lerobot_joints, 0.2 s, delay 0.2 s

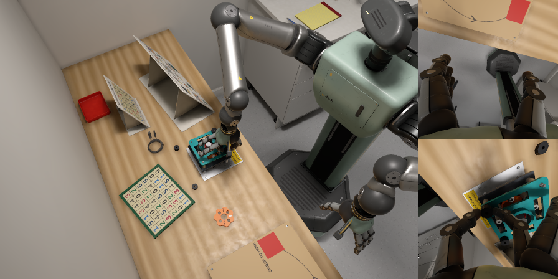R joints 124 36 -129 116 -64 14 -164, 492 -210 119, 4 -3 -100, 86 -52 5, 19, tips 0 -22 145, 23 103 128, 0 15 148, -23 103 129. L joints 151 47 -132 120 -78 36 -118, 440 282 276, 0 0 -100, 0 -100 0, 126, tips 0 76 145, 23 -74 147, 0 -74 147, -23 -74 147. Torso joints 698. Base. Camera 887 263 1222, -29 -43 -86, -80 60 -4
{"right_j1.pos": 123.9, "right_j2.pos": 35.9, "right_j3.pos": -128.7, "right_j4.pos": 116.0, "right_j5.pos": -64.0, "right_j6.pos": 13.8, "right_j7.pos": -164.3, "right_grip.pos": 15, "right_thumb_x.pos": 0.0, "right_thumb_y.pos": -22.3, "right_thumb_z.pos": 145.4, "right_index_x.pos": 23.0, "right_index_y.pos": 103.3, "right_index_z.pos": 128.4, "right_middle_x.pos": 0.0, "right_middle_y.pos": 14.6, "right_middle_z.pos": 147.6, "right_ring_x.pos": -23.0, "right_ring_y.pos": 103.0, "right_ring_z.pos": 128.6, "left_j1.pos": 150.7, "left_j2.pos": 47.2, "left_j3.pos": -132.1, "left_j4.pos": 120.0, "left_j5.pos": -77.6, "left_j6.pos": 35.8, "left_j7.pos": -118.0, "left_grip.pos": 100, "left_thumb_x.pos": 0.0, "left_thumb_y.pos": 75.7, "left_thumb_z.pos": 144.9, "left_index_x.pos": 23.0, "left_index_y.pos": -74.1, "left_index_z.pos": 146.5, "left_middle_x.pos": 0.0, "left_middle_y.pos": -74.1, "left_middle_z.pos": 146.5, "left_ring_x.pos": -23.0, "left_ring_y.pos": -74.1, "left_ring_z.pos": 146.5, "t1.pos": 697.6, "forward.pos": 0.0, "left.pos": 0.0, "turn_left.pos": 0.0}

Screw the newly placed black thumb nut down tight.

{"right_j1.pos": 121.9, "right_j2.pos": 35.8, "right_j3.pos": -126.3, "right_j4.pos": 114.6, "right_j5.pos": -67.2, "right_j6.pos": 14.4, "right_j7.pos": -134.3, "right_grip.pos": 3, "right_thumb_x.pos": 0.0, "right_thumb_y.pos": -15.3, "right_thumb_z.pos": 143.4, "right_index_x.pos": 23.0, "right_index_y.pos": 103.4, "right_index_z.pos": 128.3, "right_middle_x.pos": 0.0, "right_middle_y.pos": -1.9, "right_middle_z.pos": 140.8, "right_ring_x.pos": -23.0, "right_ring_y.pos": 103.6, "right_ring_z.pos": 128.0, "left_j1.pos": 150.7, "left_j2.pos": 47.2, "left_j3.pos": -132.1, "left_j4.pos": 120.1, "left_j5.pos": -77.6, "left_j6.pos": 35.8, "left_j7.pos": -118.0, "left_grip.pos": 100, "left_thumb_x.pos": 0.0, "left_thumb_y.pos": 75.8, "left_thumb_z.pos": 144.9, "left_index_x.pos": 23.0, "left_index_y.pos": -74.1, "left_index_z.pos": 146.5, "left_middle_x.pos": 0.0, "left_middle_y.pos": -74.1, "left_middle_z.pos": 146.5, "left_ring_x.pos": -23.0, "left_ring_y.pos": -74.1, "left_ring_z.pos": 146.5, "t1.pos": 697.9, "forward.pos": 0.0, "left.pos": 0.0, "turn_left.pos": 0.0}
